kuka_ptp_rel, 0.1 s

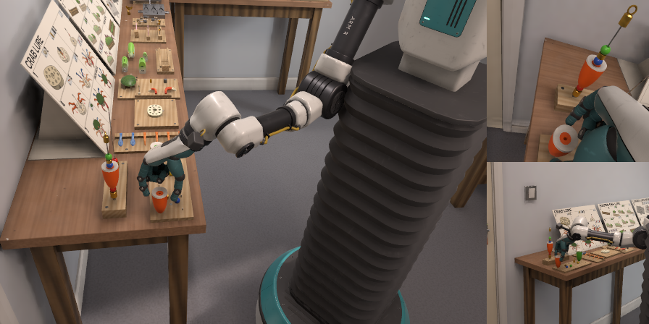R joints 19 0 78 -24 -66 64, 560 -288 66, 21 16 -97, 57 -82 -1, 29, tips 15 16 125, 15 78 125, 6 44 74, -10 40 66, -21 39 59. Torso joints 449. Base. Camera 949 247 691, -61 -49 -62, -69 72 10

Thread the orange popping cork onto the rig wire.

GRIP(24.9)
SET_thumb({thumb_x 0.2, thumb_y 5.0, thumb_z 0.2})
SET_index({index_x 0.0, index_y -4.9, index_z 0.0})
